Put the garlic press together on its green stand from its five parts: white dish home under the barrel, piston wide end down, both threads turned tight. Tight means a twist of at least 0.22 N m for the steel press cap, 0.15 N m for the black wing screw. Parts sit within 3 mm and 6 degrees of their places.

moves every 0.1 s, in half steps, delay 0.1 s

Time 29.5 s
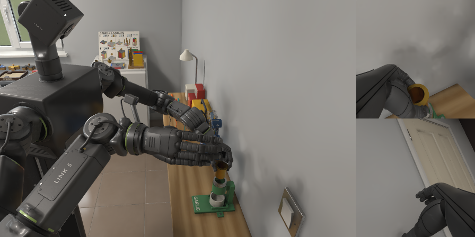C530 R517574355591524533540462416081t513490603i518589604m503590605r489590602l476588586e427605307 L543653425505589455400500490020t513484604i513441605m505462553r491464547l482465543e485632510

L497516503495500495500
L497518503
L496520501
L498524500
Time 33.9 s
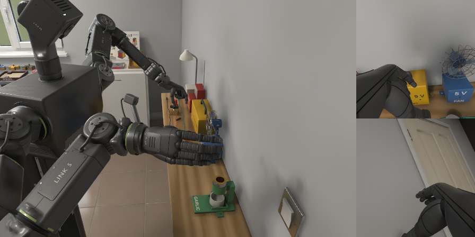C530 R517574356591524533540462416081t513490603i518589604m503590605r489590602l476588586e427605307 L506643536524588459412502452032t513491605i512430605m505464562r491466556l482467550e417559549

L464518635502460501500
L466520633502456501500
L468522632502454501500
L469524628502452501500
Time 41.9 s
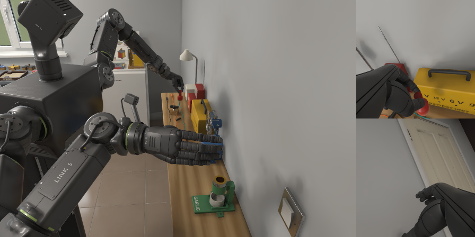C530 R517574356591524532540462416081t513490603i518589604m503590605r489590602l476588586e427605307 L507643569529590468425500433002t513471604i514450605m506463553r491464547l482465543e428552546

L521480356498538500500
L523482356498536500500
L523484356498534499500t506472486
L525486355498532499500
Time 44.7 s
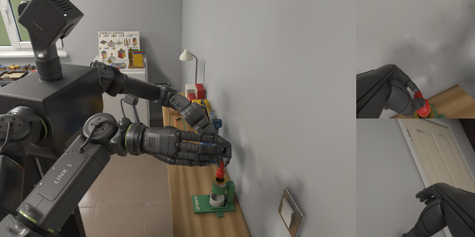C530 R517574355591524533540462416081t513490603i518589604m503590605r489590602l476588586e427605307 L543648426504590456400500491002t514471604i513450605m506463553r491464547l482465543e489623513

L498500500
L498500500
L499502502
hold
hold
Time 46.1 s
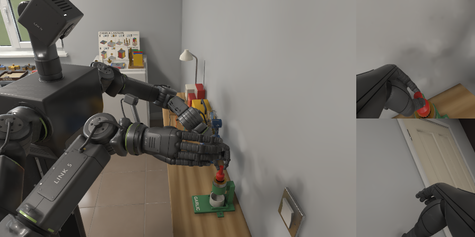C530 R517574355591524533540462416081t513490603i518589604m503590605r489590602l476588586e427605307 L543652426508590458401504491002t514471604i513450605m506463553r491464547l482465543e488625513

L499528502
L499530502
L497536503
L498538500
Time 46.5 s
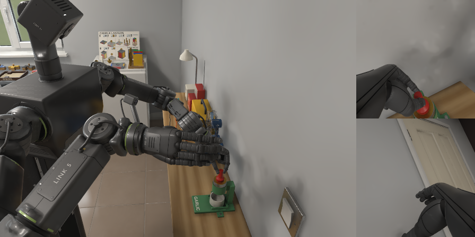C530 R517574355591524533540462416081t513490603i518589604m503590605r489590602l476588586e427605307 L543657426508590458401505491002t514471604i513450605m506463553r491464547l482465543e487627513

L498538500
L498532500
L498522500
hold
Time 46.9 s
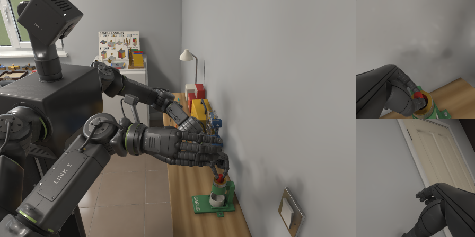C530 R517574355591524533540462416081t513490603i518589604m503590605r489590602l476588586e427605307 L543662426508590458401504491002t514471604i513450605m506463553r491464547l482465543e485629513

hold
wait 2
L498506500
L496508501
L496508501
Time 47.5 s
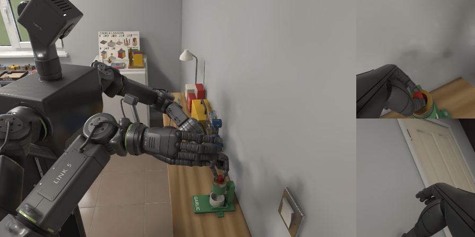C530 R517574355591524533540462416081t513490603i518589604m503590605r489590602l476588586e427605307 L543663426508590458401505491002t514471604i513450605m506463553r491464547l482465543e485630512

hold
hold
L499504502
hold
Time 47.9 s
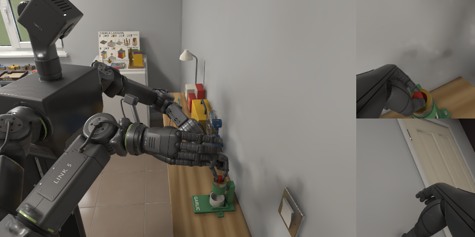C530 R517574355591524533540462416081t513490603i518589604m503590605r489590602l476588586e427605307 L543664426508590458401505491002t514471604i513450605m506463553r491464547l482465543e485630512

hold
Lt500478490i505526486
Lt499487496i502512496m499503507
Lt498506502i502488503m498495532r500500501l500500501
Lt499530502i504469502m498471549r500501503l500500502
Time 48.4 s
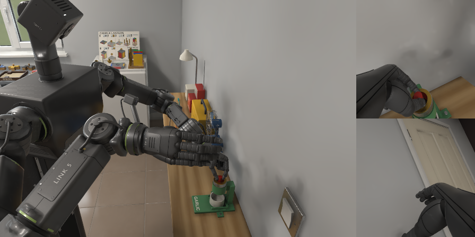C530 R517574355591524533540462416081t513490603i518589604m503590605r489590602l476588586e427605307 L543664426508590458401505491003t514472604i514450605m506463553r491464547l482465543e485630513

Lt498537499i505465500m497451544r501503506l500501503
Lt499534499i502469498m500457522r500502506l501501503
Lt499536496i503486496m502475504r500501505
Lt498538494i502494498m502486499l500500502
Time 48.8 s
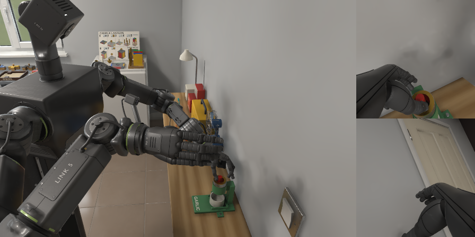C530 R518574356591525533540462416081t513490603i518589604m503590605r489590602l476588586e427605307 L544664427509590458401505490046t515480606i518417606m503424606r492467552l482466546e485630513

Lt497543491
Lt497546489r500500501
Lt497548487l500500501
Lt497552482
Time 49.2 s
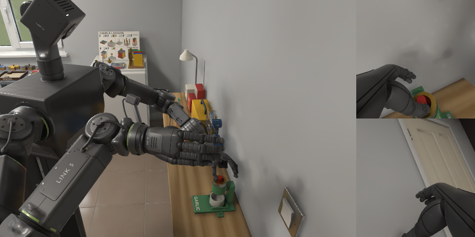C530 R518574356591525533540462416081t513490603i518589604m503590605r489590602l476588586e426605307 L545664427509590458401505490060t515483606i520411604m505411605r491466555l481466548e485630513

L480506493t497554480
hold
L495494497t499495502i500506501m500503500l501501502
L508476506t500480510i500509501m500505500
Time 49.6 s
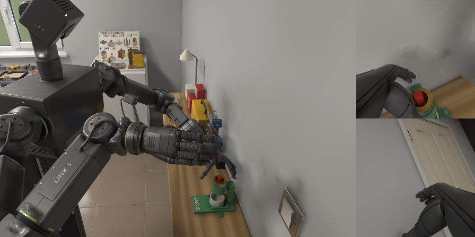C530 R516573355591524533540462416081t513490603i518589604m503590605r489590602l476588586e426605307 L542664426508590458401504491080t513529594i520411604m505410605r491467555l481466549e485631513

L511454518t500478511l501501501e510472514
L491446539502500501500i500504500m501505500
L466450560505500503500t500491502m501505500
L443470583510500508500m500505500
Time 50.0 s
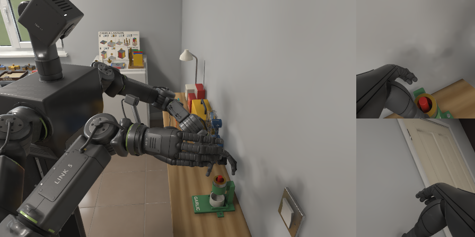C530 R517574355591525533540463416081t513490603i518589604m503590605r489590602l476588586e427605307 L544659429508590458401504491078t513509604i519420605m505415605r491467555l482467550e486627515

L432490598513502511500t500495500
L429506609516502513500t500497501i500502501m500502500
L432514612518502514500t500487502i500507501m500507500r500499498l500500499
L435516616519502516500t500499500i501500500m501500500r500499500l500500501
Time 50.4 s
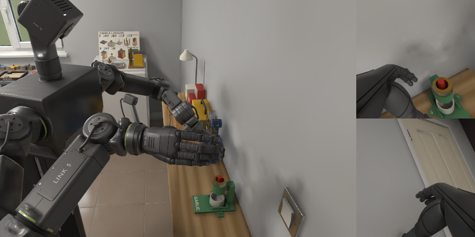C530 R517574355591524533540462416081t513490603i518589604m503590605r489590602l476588586e426605307 L533656444504593464400500491069t513502605i519420605m505420605r491467555l482467550e479621528

L439518617521504517500t500501499m500499500l500500501
L443518618521504517500i500496499r500500501l500500501
L448520621521504517500
L457520622521502517500m500499500
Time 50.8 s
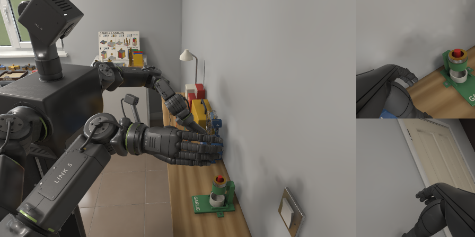C530 R517574356591524533540462416081t513490603i518589604m503590605r489590602l476588586e427605307 L524658461496596473401494492066t513500605i520421605m506421605r492466555l482467551e468611542

L462522625520502515500
L468522626519502516500
L472524627519502516500
L476526626518502514500
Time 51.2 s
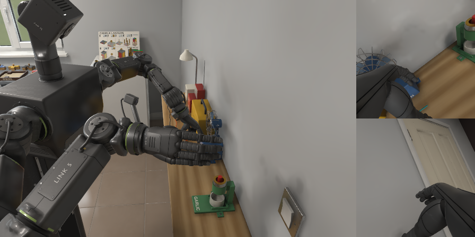C530 R517574356591524533540462416081t513490603i518589604m503590605r489590602l476588586e427605307 L516663485485598486402484492068t513501604i520420605m505420605r492466556l482467551e457598551

L481530620518502512500
L485536603513502509500
L491538579510500506500
L493528547505500505500
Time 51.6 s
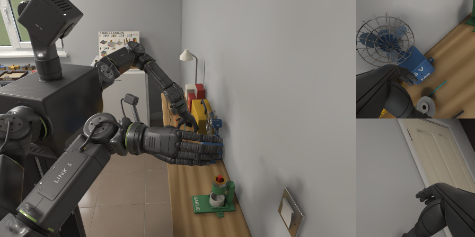C530 R517574356591524533540462416081t513490603i518589604m503590605r489590602l476588586e427605307 L513667504478597494403478492068t513501604i520420605m505420605r492466556l482467551e449588554

hold
hold
L498500500502500500500
hold
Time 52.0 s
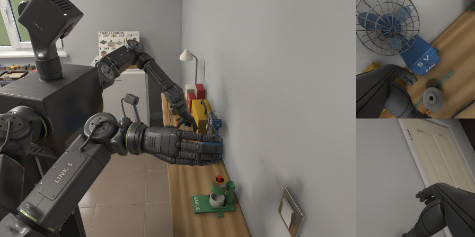C530 R517574356591525533540462416081t513490603i518589604m503590605r489590602l476588586e427605307 L512672512476597497403475491068t513501604i520420605m505420605r492466556l482467551e449587554

hold
L498498499
L498510499
L500528498
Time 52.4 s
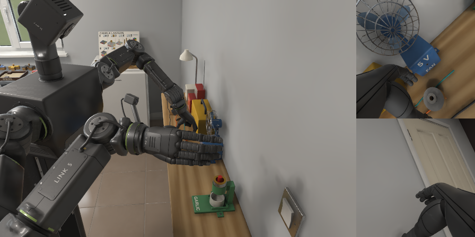C530 R517574356591524533540462416081t513490603i518589604m503590605r489590602l476588586e427605307 L512672512476597498403476491068t513501604i520420605m505420605r492466556l482467551e449587554

L500550498
L500564498
L500566500
L498560499
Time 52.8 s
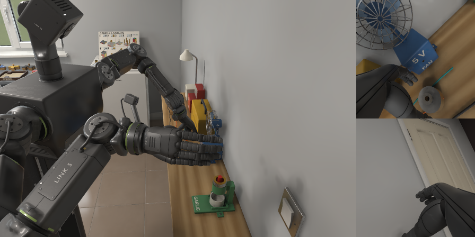C530 R517574356591525533540462416081t513490603i518589604m503590605r489590602l476588586e427605307 L513680512476597498403476491068t513501604i520420605m505420605r492466556l482467551e451592553

L498552499
L498542499
L498534499
L498530499
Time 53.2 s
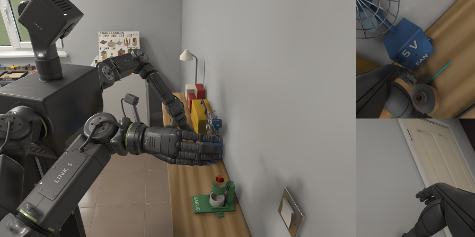C530 R517574356591525533540462416081t513490603i518589604m503590605r489590602l476588586e427605307 L513689512476597498403476491068t513501604i520420605m505420605r492466556l482467551e453597552

L498522500
L498512500
hold
hold
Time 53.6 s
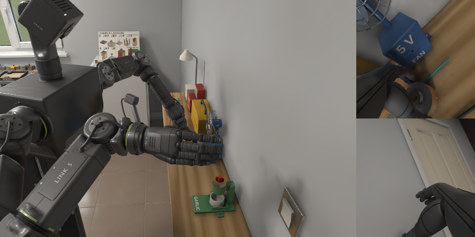C530 R517574356591525533540462416081t513490603i518589604m503590605r489590602l476588586e427605307 L513693512476597498403476491068t513501604i520420605m505420605r492466556l482467551e454600551

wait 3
L498498499
hold
hold
Lt500495500i500506500m500505500
hold
Lt500495500i500506500m500505500
Lt500495500i500506500m500505500
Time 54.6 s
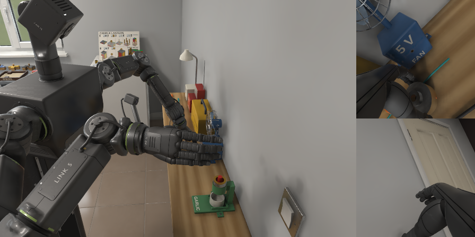C530 R517574356591524533540462416081t513490603i518589604m503590605r489590602l476588586e427605307 L513693512476597498403476491061t513498604i520425605m505424605r492466556l482467551e454600551

Lt499500500i500506500m500505500
Lt500501500i500506500m500505500
Li500500501m500505500
Li500499500m500505500
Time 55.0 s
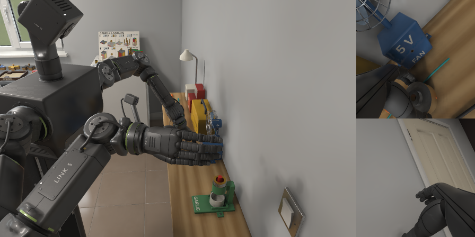C530 R517574356591524533540462416081t513490603i518589604m503590605r489590602l476588586e427605307 L513693512476597498403476491055t512497604i520430605m505429605r492466556l482467551e454600551

Lt500498500i500501500m500501500
L498498499t500490500i500505499m500502499r500500499l500500499
Lt500483500i500508500m500506499r500500497l501500498
Lt501479499i499509499m500509498
L498490499t501481499l501500498
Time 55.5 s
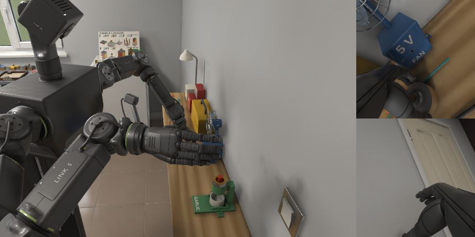C530 R517574356591524533540462416081t513490603i518589604m503590605r489590602l476588586e427605307 L513693512476597498403476491052t512496604i520431605m505431605r492466554l482467549e454600551

L497476497500498500500t501480499i499511499m500510498r500500498l501500498
L492462477500490500500r500500498
L484452446500478500500r500500498l500500498
L477446409500464500500t501481498r500500498l500500498
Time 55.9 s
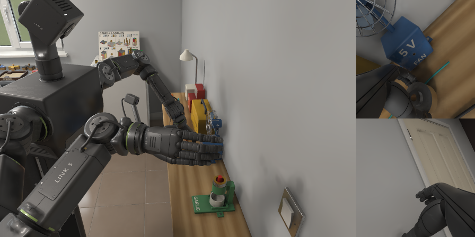C530 R517574356591525533540462416081t513490603i518589604m503590605r489590602l476588586e427605307 L513690511476597497404476489051t512495605i520431605m505431605r492466552l483467547e454599552

L476444382500450500500e541548475
L481450385500450500500r500500498l500500498
L487464410500460500500
L495476439500470500500
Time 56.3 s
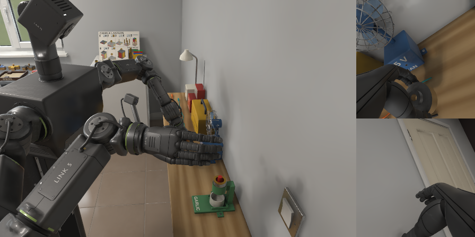C530 R517574356591524533540462416081t513490603i518589604m503590605r489590602l476588586e427605307 L509681492478597491410476463051t512495605i520431605m505431605r492466549l482467545e459605549

L496482452500476500500r500499498l500499499e546512472
L495484456498478500500e560478470
L495484458500480500500e572450467
L499484463500480500500e573442461
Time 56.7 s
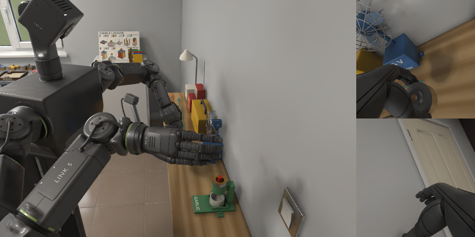C530 R517574356591524533540462416081t513490603i518589604m503590605r489590602l476588586e427605307 L508678483479597487417476450051t512495605i520431605m505431605r492465548l482466544e467608544

L501480456500476500500e580434449
L506470436500462500500r499499499l500499499e603414418
Re500498500 L512458417502448501500e616400382
L524444401502434501500e613394353
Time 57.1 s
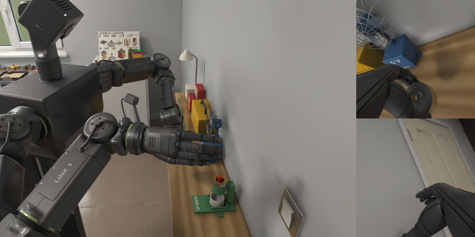C530 R517574356591524532540462416081t513490603i518589604m503590605r489590602l476588586e427605307 L509675473482597483426475437051t512495605i520431605m505431605r491465547l482466543e480598535

L535434388502426501500e595398338
L550428382502420500500e571410342
L561424383502418500500e549422345
L571424389500420500500e530430352
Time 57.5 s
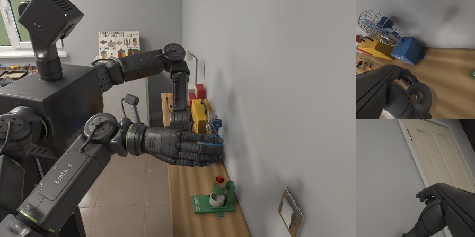C530 R517574355591525532540462416081t513490603i518589604m503590605r489590602l476588586e427605307 L515666457488597479455476414051t512495605i520431605m505431605r491465547l482465543e497580510

L578426393498424500500e514434354
L588434399498430499500e503446351
L595444404500436498500e495466342
L587470420500448498500e493496357
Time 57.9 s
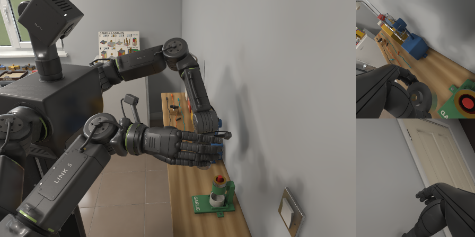C530 R517574355591524532540462416081t513490603i518589604m503590605r489590602l476588586e427605307 L531653437500597477503477403051t512495605i520431605m505431605r491465547l482465543e501569485

L571502439498460499500e493524384
L543518464497474497500e498534428
L521516486e499524463
hold
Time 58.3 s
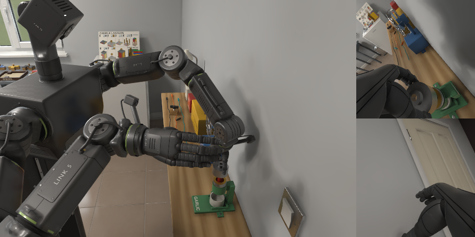C530 R517574355591524533540463416081t513490603i518589604m503590605r489590602l476588586e426605307 L542653426506597477525477406051t512495605i520431605m505431605r491465547l482465543e500570464

hold
hold
hold
Lt502481498r500499500
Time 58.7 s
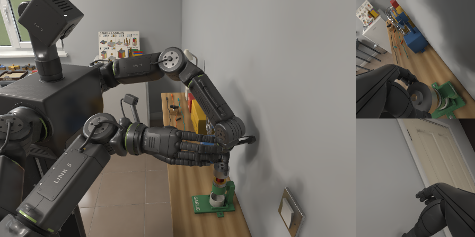C530 R517574355591524533540462416081t513490603i518589604m503590605r489590602l476588586e426605307 L543653426507597477525476406051t512495605i520431605m505431605r491465547l482465543e500571463

hold
L498498507
L496500509
hold
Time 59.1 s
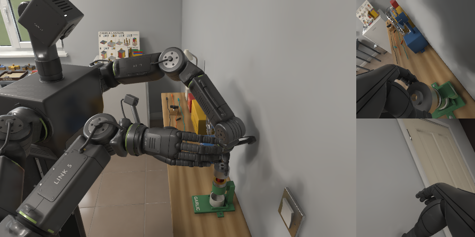C530 R517574355591524533540462416081t513490603i518589604m503590605r489590602l476588586e426605307 L543654427507597477525476406051t513495604i520431605m505431605r491464547l482465543e500571463

hold
hold
hold
L498506500502500500500
L498514500
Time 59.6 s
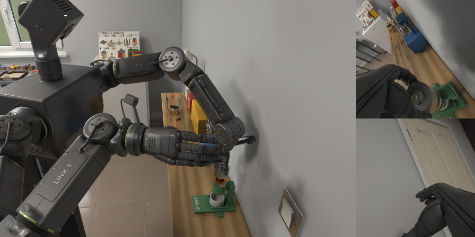C530 R517574355591524533540462416081t513490603i518589604m503590605r489590602l476588586e426605307 L543654427507597477525476406051t513495604i520431605m505431605r491464547l482465543e500571464

L498522500501500498500
L499526502501500498500
L499526502
L499524504
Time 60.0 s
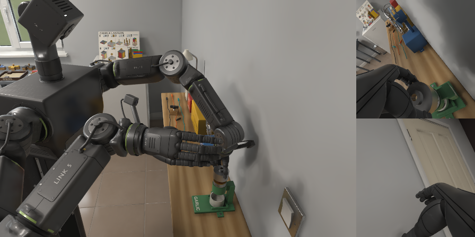C530 R517574355591524533540462416081t513490603i518589604m503590605r489590602l476588586e426605307 L543658427507597478525477406051t513495604i520431605m505431605r491464547l482465543e500573462

L497520503
L497514503
L497508503
L497506503500508500500
